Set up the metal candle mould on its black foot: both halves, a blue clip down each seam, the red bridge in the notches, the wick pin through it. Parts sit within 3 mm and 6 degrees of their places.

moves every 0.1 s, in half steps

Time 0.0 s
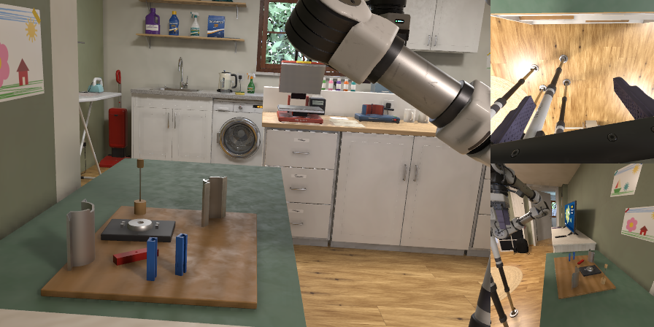C512 R569506486500600499482501598110e529483414

hold
B502497500
B509490500
B517481500
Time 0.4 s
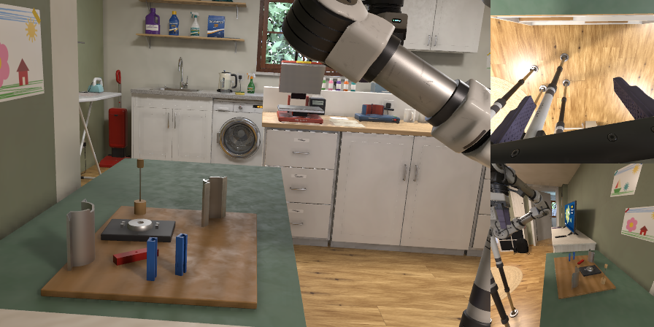C512 R567505487500600499482501598110e527483415

B525473500
B530467501
B532465501
B530466500
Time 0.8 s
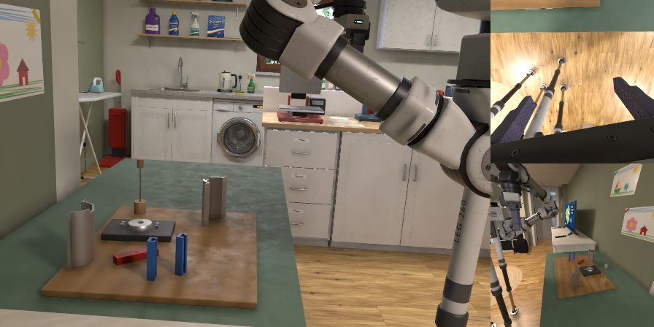C512 R551506499500600499482501598110e513483426

B527471500
B521477500
B513486500
hold
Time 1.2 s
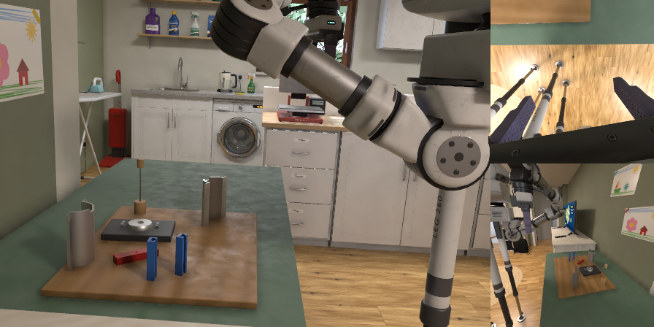C512 R541506507500600499482501598110e502483434

hold
hold
hold
hold
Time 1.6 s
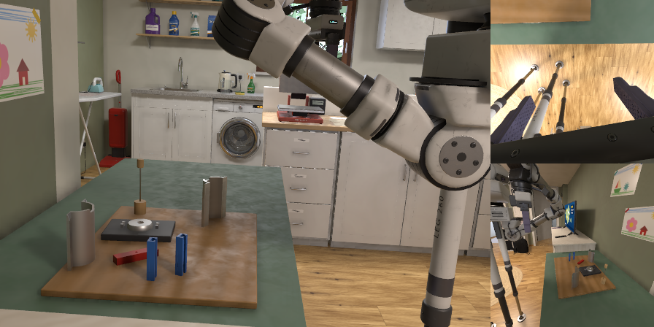C512 R542506506500600499482501598110e502483434

hold
hold
R478514501500498500460
R451532502500492500460
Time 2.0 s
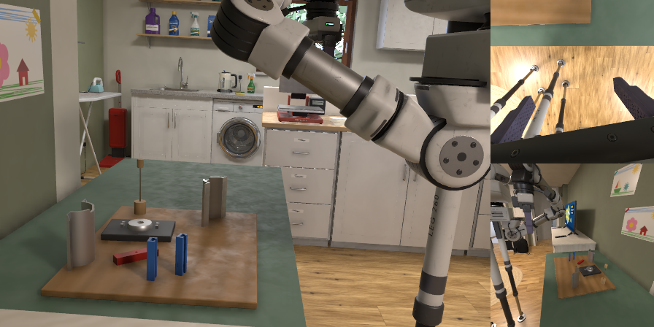C512 R539508506500600499480501598110e501484433

R429552503500478500460
R417566504500466500500
R409576504500456500500
R405578505502450502460
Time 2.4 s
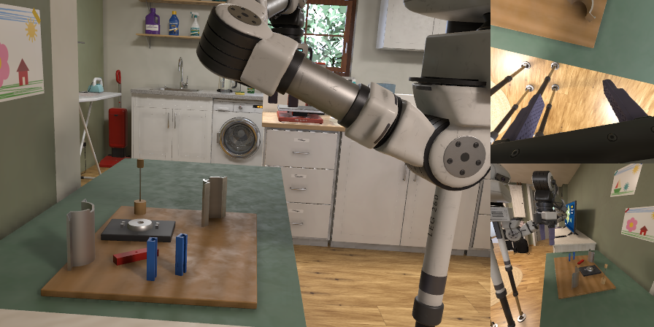C512 R521522507500600499455501589075e497491426

R405578505502448502460
R405578505500448500464
R405578505500448500500
R405580505500450502500
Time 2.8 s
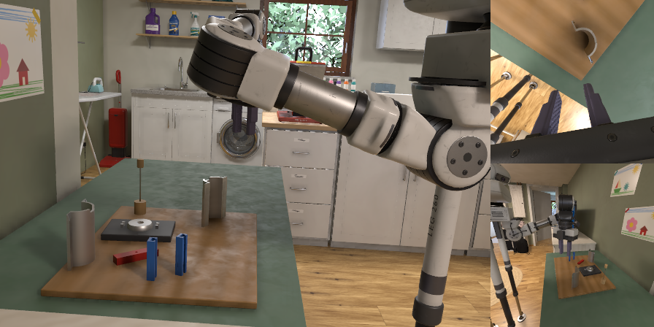C512 R500539508501600499424501565032e494498420

R411578505502458502500
R419576505502466502500
R439566503500480502500
R462550502
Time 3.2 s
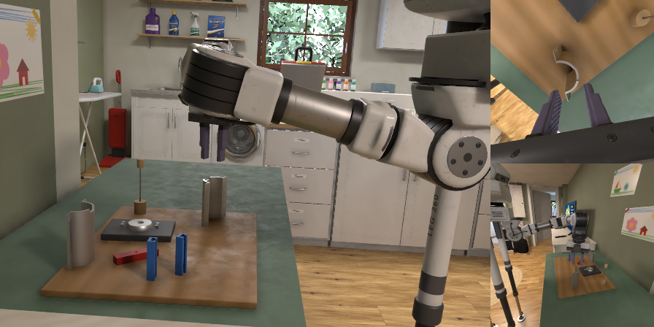C512 R485555509500600499412501548032e492505419

R482526502
hold
R500500500
R500500500500498500500
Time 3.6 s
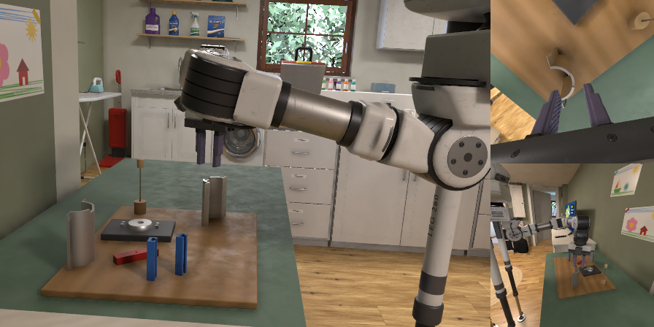C512 R484557509500600500412500548032e492507419

hold
hold
R500512498
R497524497
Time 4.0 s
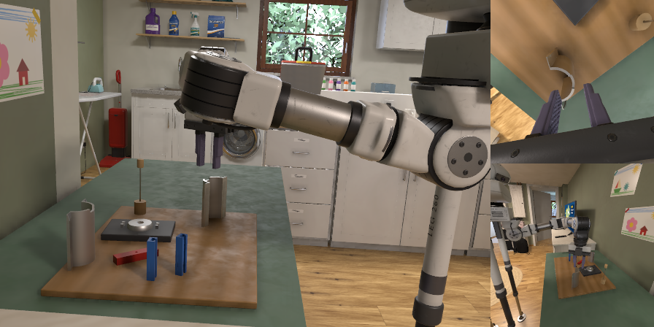C512 R483559508500600500412500548032e492507419

R495528497
R497528497
R500538498
R498546500
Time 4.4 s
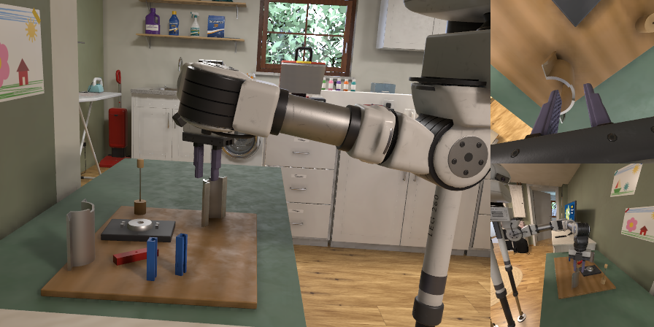C512 R483566508500600500412500548032e491511418

R498544500
R500536500
R502520500
hold
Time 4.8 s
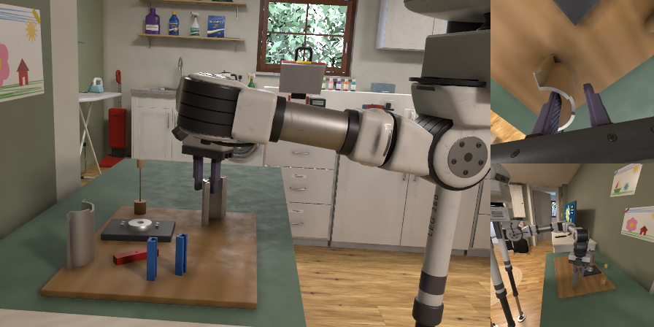C512 R483572508500600500412500548032e491514418

hold
hold
R498500500500500500468
hold
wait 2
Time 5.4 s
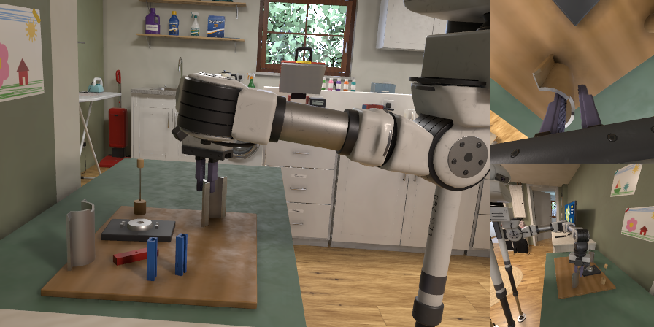C512 R483572508500600500412500548011e491514418

hold
hold
R497490497
R490470492500502500500
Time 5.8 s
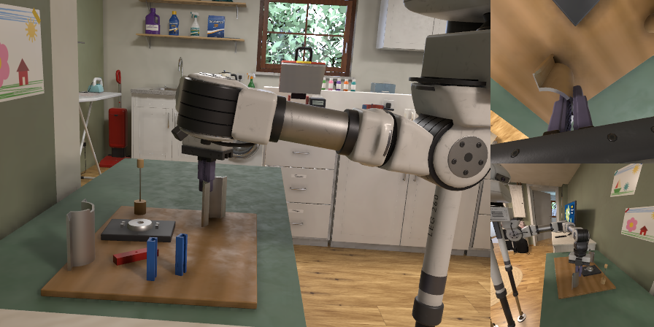C512 R483572508500600500412500548005e491514418

R469458480500520500500
R443460463500550500500
R424472451500574500500
R419480448500590500500
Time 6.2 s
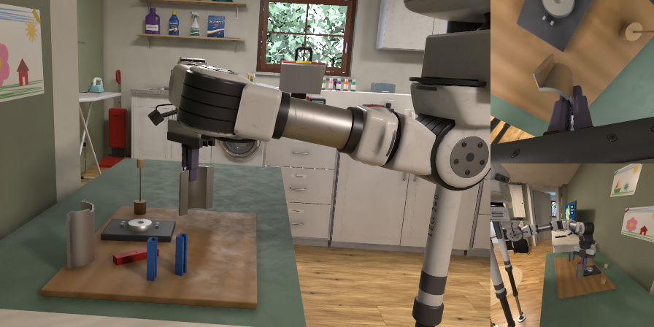C512 R472564501500600500432500574005e492512413

R419486446498594500500
R419492448498590500500
R429500454500568500500
R446510467500536500500
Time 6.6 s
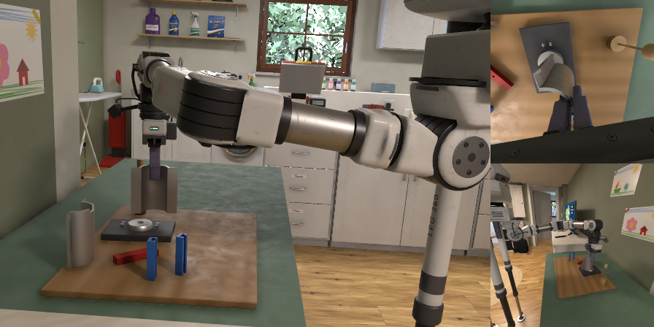C512 R455562490501600500488501599005e492514409

R467512479500514502500
R486508491
R498502498
hold
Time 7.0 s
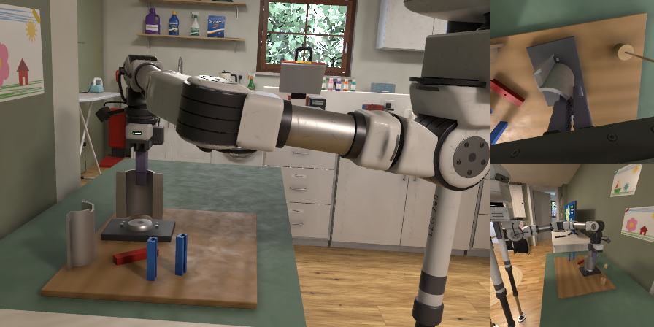C512 R450564487501600500494500600005e492515408

hold
hold
R502502502
R502508502498502500500
R502514500
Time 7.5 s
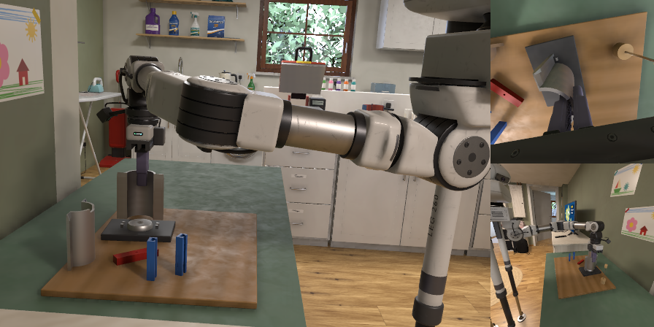C512 R451565487500600499495501600005e492515408

R502516500500502500500
R500516500
R500514500
R500508500
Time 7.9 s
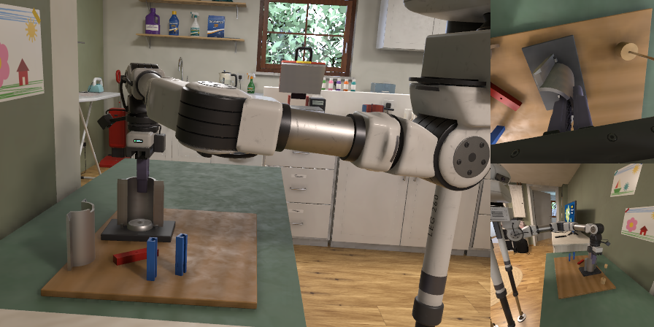C512 R451569487500600499496501600005e492517408

hold
hold
R500502500500500500521
hold
hold
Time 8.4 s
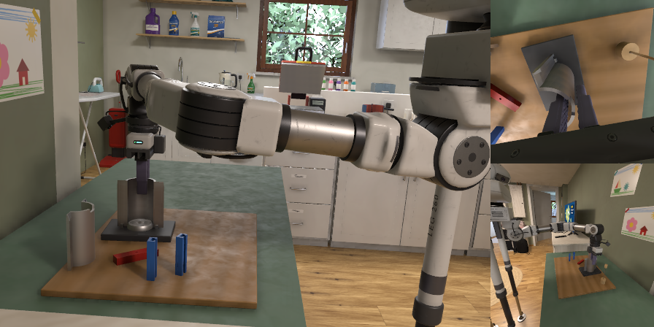C512 R451569487501600499496501600021e492517408

hold
hold
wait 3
R500476500500500500506
R500452498500498500500
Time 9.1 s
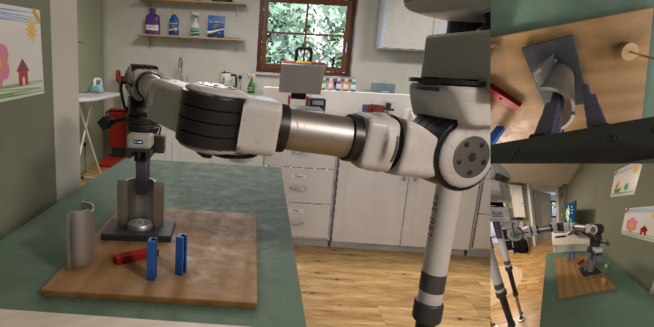C512 R451567487501600499496501600026e492516408

R494436483500492500500e505478493
R490436463500480500500e506476482
R483456442500450500500
R478478427500420500500
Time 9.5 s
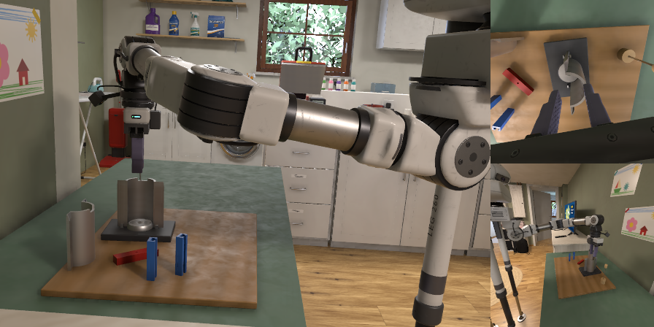C512 R449555480500600499477501597032e493511404

R477496421500404498500
R477504423500400500500
R475510424500400500500
R475512424500400500500
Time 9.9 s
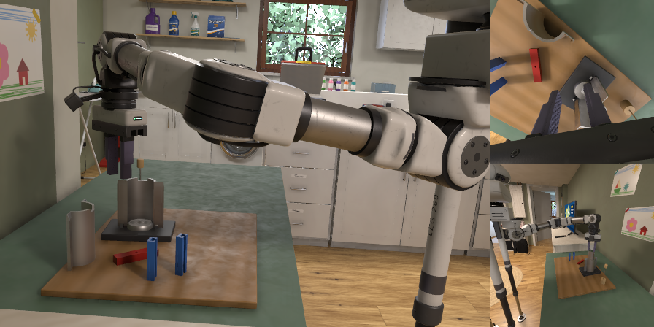C512 R444555463501600500418501557032e497510392

R477514421500404500500
R477518423498414500500
R480524437498446500500
R486526454500478500500
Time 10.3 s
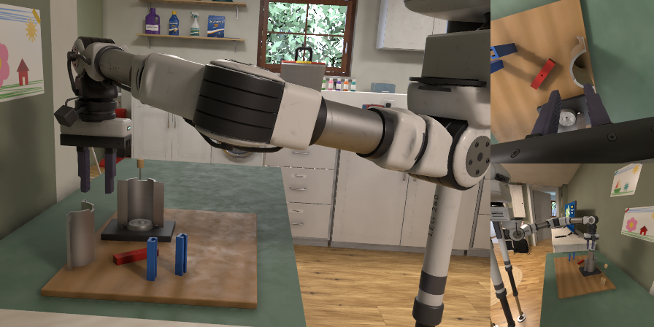C512 R439559448501600499400501501032e501510384

R492518475500494500500
hold
hold
hold
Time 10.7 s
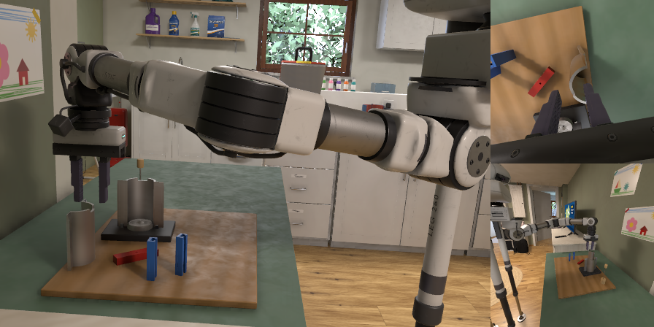C512 R438562445501600499400501498032e502511382

R502524500
R502546502
R500554502
R500544500
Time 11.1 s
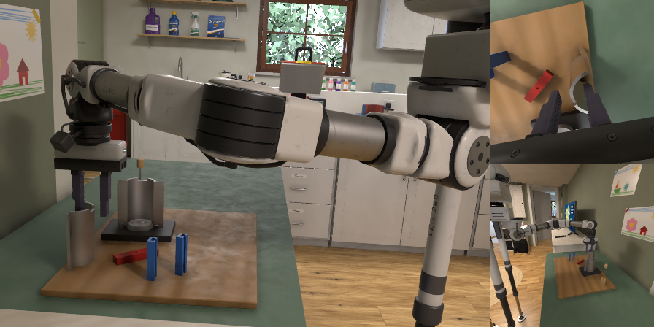C512 R438569445501600499400501498032e501515382

R500526500
hold
hold
hold
R500500500500502500468
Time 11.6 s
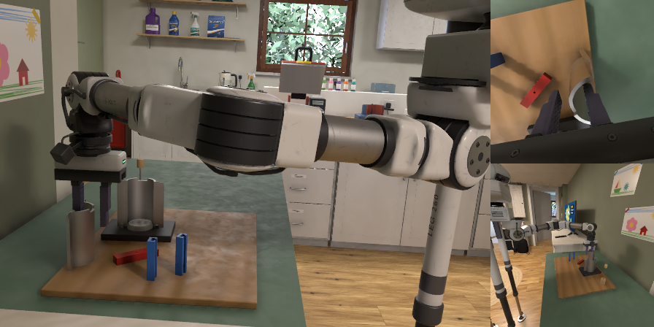C512 R438573445501600499400501498032e501517381

hold
R500500500500500500500
hold
hold
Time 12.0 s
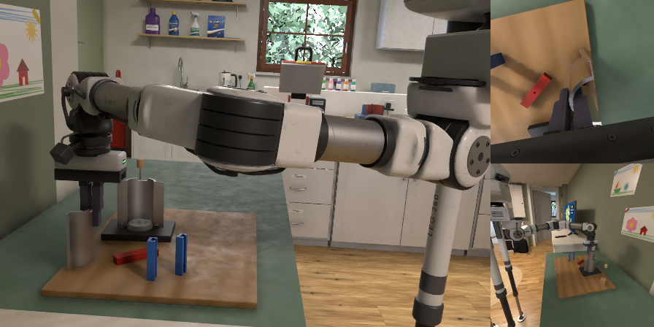C512 R438573445501600499400501499005e501517381

hold
hold
hold
R503488503
R506468509500502500500
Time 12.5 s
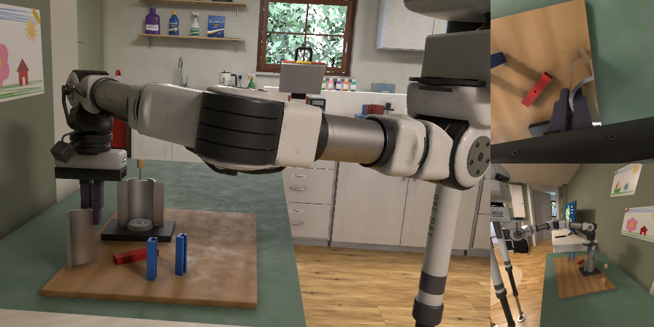C512 R438571445501600499400501499005e501516381

R515456521500524500500
R524462536500560500500
R528474543500586500500
R528482545500596500500
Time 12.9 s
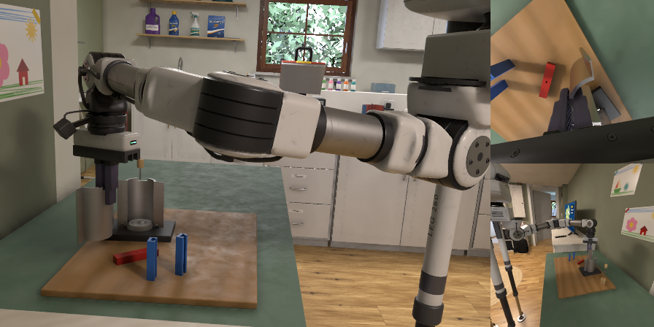C512 R443564453500600499411501545005e501513383

R528486545500598500500
R528490545500600500500
R524496546500600498500
R523500550500598498500
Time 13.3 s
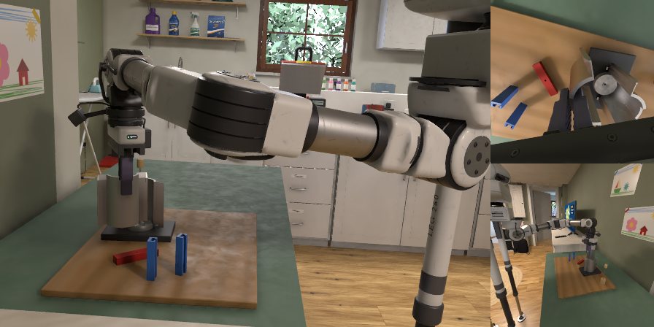C512 R449562463501600499465501594005e499513388

R519504551500578500500
R513512550500546500500
R506512538502520500500
R502506518
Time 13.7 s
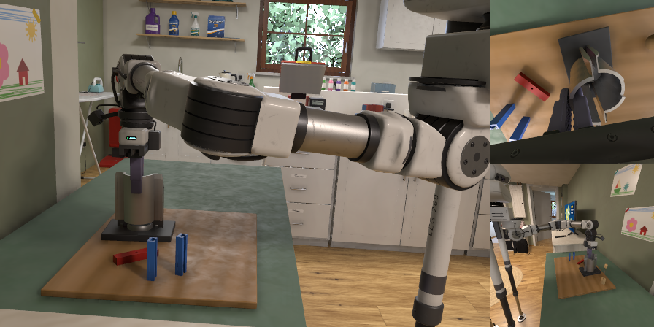C512 R451565472501600499495501600005e496515394

hold
hold
R500500500
hold
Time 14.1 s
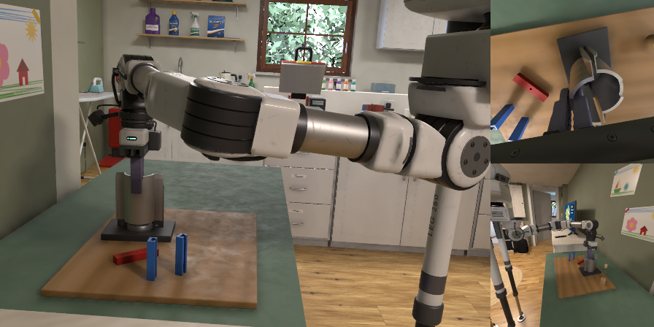C512 R452565472501600500495500600005e496515394

R500502502
R500506508
R500510508500498502500
R501514504
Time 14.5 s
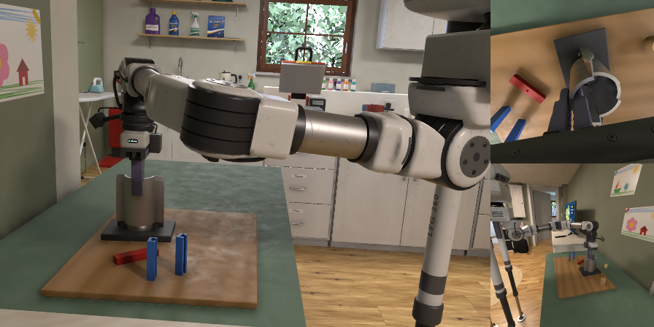C512 R451566473500600500494500600005e495516395

R500516500
R500516500
R500512502
hold
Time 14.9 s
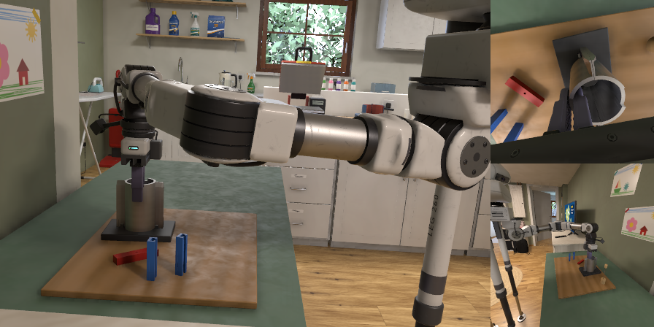C512 R452569473500600500494500600005e495517395

hold
hold
hold
R500502500500500500521
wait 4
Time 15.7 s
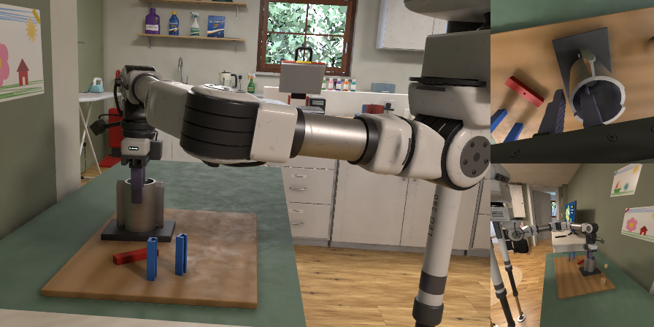C512 R452569473500600500494500600026e495517395

hold
hold
hold
R500474500500500500512e499494504
R501450496
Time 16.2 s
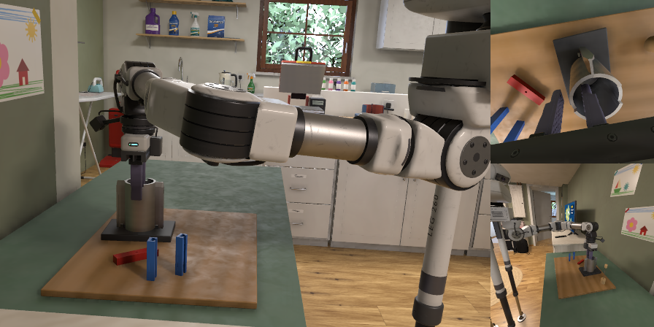C512 R452566473500600500494500600026e495517395

R507436478
R517438455500502500500
R528464422500504500500
R537492398500506500500
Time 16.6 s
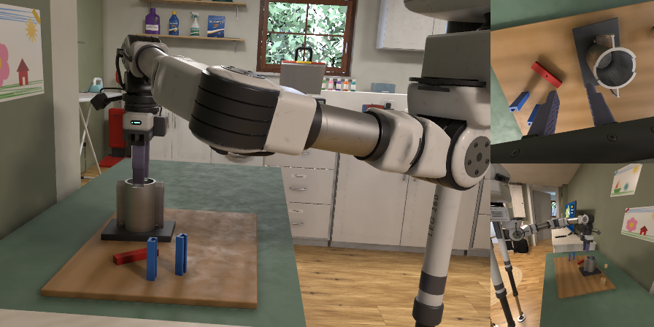C512 R456556461499600500496500600038e499512386

R540512385500508498500
R543524386498508498500
R540534393498508498500
R536542404500508498500
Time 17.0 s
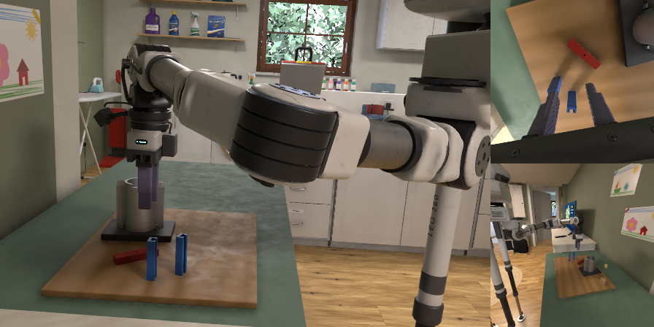C512 R465561437500600499502501600038e512515365

R526548431
R514546460
R504528483
hold
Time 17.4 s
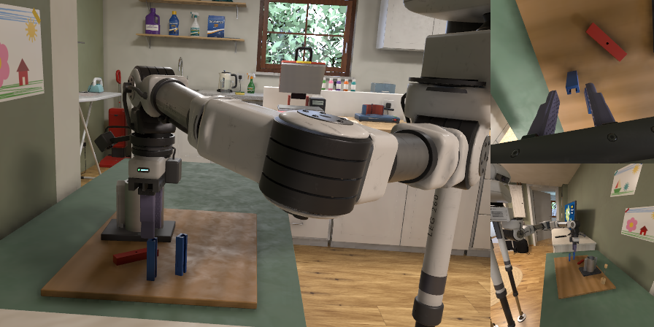C512 R467569430500600500503500600038e520520357

hold
R500500500
R500504500
R500518500500502500500
R500532502
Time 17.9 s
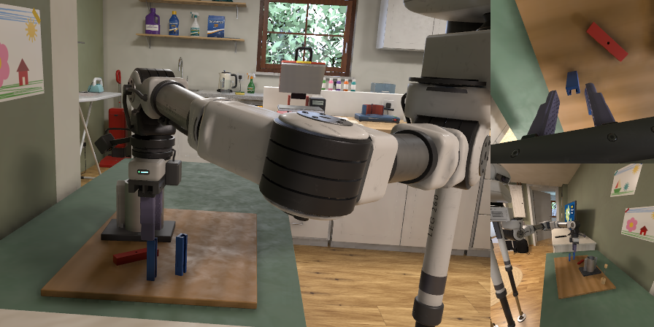C512 R468570430501600499504501600038e520521357

R500536500500502500500
R500532500
R500518500
hold
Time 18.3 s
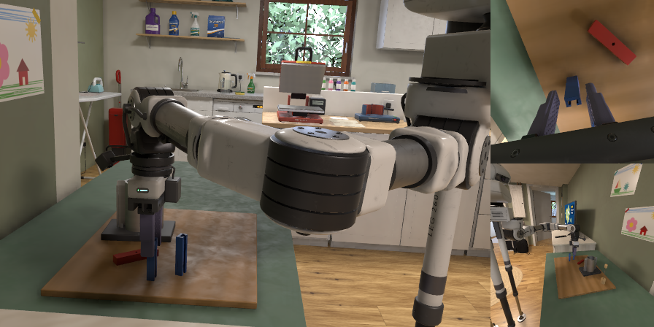C512 R468577430501600499505501600038e520524357

hold
R500500500500500500462
hold
hold
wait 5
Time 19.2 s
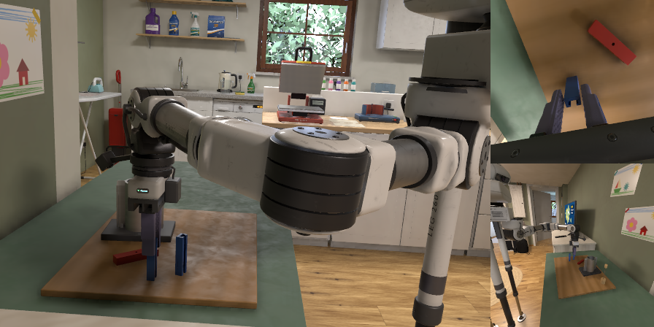C512 R468577430501600499505501600018e520524357

hold
hold
R500496500
R499476504
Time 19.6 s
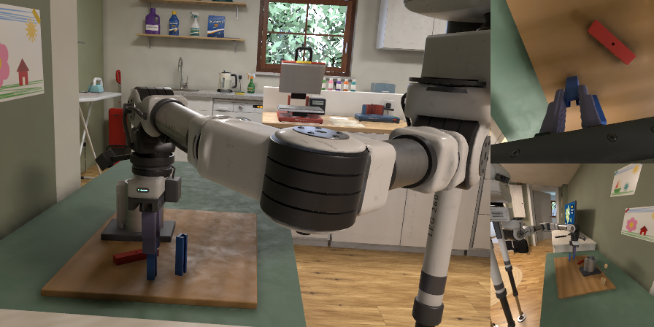C512 R468576430501600499505501600018e520524357

R494454511e492484508
R481438533500498500500
R469430556
R459432575498496500500
